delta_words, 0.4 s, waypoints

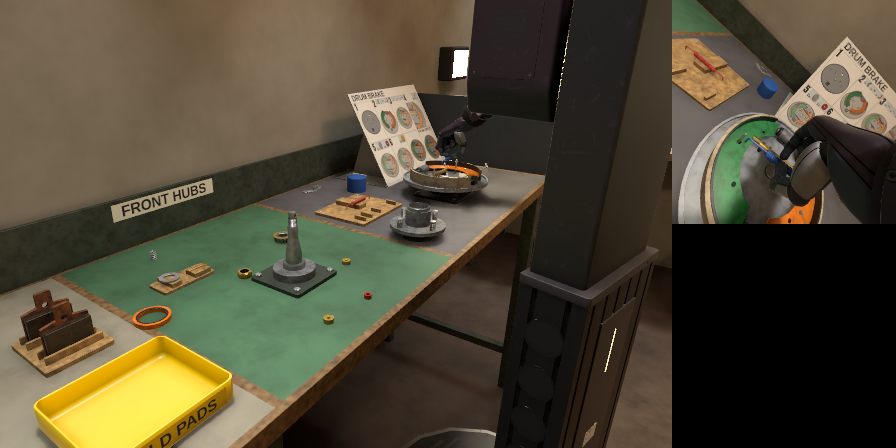R 310 300 1273, 0 100 -1, -78 1 62, 1, tips 15 28 90, 16 46 92, 5 38 54, -8 35 49, -18 35 44. Base. Camera 412, 0 36 93, 100 0 0

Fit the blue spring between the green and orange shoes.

R right 37 down 34 tipaway 0 close 1t500505498i501496498m500500500r500500500l500500500 B500500500
